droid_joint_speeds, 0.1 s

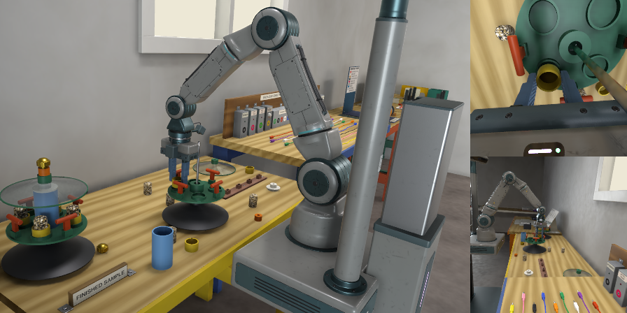R joints -2 22 7 114 -3 43 97, 504 57 136, 0 1 -100, -100 -5 0, 36. Torso joints 460. Base. Camera -296 884 570, 56 -78 -29, -80 -60 7

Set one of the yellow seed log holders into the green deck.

[0.00, 0.05, -0.01, 0.00, -0.01, -0.05, -0.01, 0.71, 0.000, 0.000, 0.000, 0.00]
